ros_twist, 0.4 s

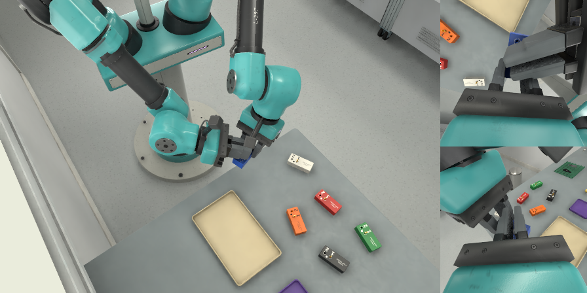R 723 6 191, 54 80 -26, 84 -53 11, 8. L 707 30 163, 10 -39 -92, -89 -45 9, 29. Camera 1085 -209 921, -47 20 -86, 45 89 -5

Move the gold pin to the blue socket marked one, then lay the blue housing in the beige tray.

right_twist: {linear: {x: -0.005, y: -0.008, z: 0.005}, angular: {x: 0.00, y: 0.00, z: 0.00}}
right_gripper: {position: 0.013}
left_twist: {linear: {x: 0.000, y: 0.000, z: 0.000}, angular: {x: 0.00, y: 0.00, z: 0.00}}
left_gripper: {position: 0.001}
